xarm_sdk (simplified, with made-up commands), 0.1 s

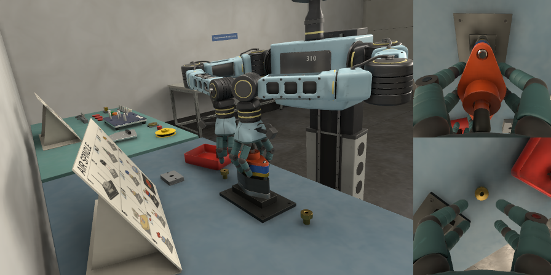R 424 -79 941, 0 0 -100, -79 -61 0, 39, tips 19 -28 131, 19 28 131, -19 28 131, -19 -28 131. L 479 78 963, 0 0 -100, 99 -13 0, 42, tips 18 29 131, 19 -29 131, -19 -29 131, -19 29 131. Base. Camera 1026 597 1297, -58 -76 -30, -77 63 -11
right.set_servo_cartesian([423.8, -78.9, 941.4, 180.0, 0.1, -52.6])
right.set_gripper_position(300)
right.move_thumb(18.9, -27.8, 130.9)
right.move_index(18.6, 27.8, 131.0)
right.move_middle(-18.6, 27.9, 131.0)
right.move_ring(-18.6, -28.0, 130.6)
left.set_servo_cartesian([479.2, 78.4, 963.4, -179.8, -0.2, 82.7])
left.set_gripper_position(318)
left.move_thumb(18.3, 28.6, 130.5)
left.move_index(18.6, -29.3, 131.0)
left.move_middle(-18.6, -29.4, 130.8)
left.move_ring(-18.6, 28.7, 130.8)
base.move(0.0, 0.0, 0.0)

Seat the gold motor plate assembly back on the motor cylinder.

right.set_servo_cartesian([423.6, -78.8, 941.5, 180.0, 0.1, -52.6])
right.move_index(18.6, 27.8, 130.9)
right.move_middle(-18.6, 28.0, 130.9)
right.move_ring(-18.6, -28.1, 130.5)
left.set_servo_cartesian([478.4, 78.8, 963.8, -179.8, -0.1, 82.7])
left.set_gripper_position(202)
left.move_thumb(18.5, 5.1, 123.2)
left.move_index(21.6, 8.6, 115.0)
left.move_middle(-16.6, 9.5, 111.9)
left.move_ring(-16.6, -9.4, 113.3)
base.move(-0.1, -0.2, 0.0)
